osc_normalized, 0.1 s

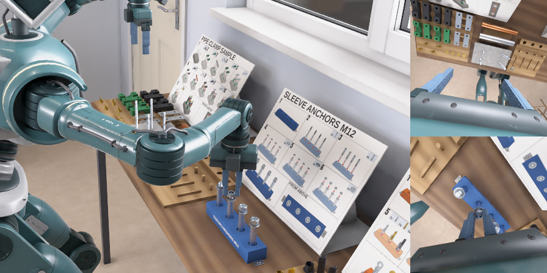R 453 -321 872, 0 0 -100, 88 -48 0, 18. L 401 253 1089, 0 0 -100, 0 -100 0, 110. Base. Camera -84 -1330 1547, 38 82 -42, 92 -40 4

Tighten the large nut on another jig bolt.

[0.000, 0.000, 0.000, -0.005, 0.003, -0.018, 1.00, 0.000, 0.000, 0.000, 0.000, 0.000, 0.000, -1.00, 0.000, 0.000, 0.000]
